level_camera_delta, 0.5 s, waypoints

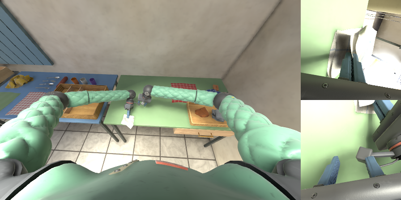R -81 773 540, -33 94 2, -94 -33 5, 50. L -205 837 444, -14 69 -71, -13 -73 -67, 2. Base. Head 0 52. Camera 1667, 0 79 61, 100 0 0

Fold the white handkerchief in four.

R500500500 L501503503497501500498 B500500500 E501500
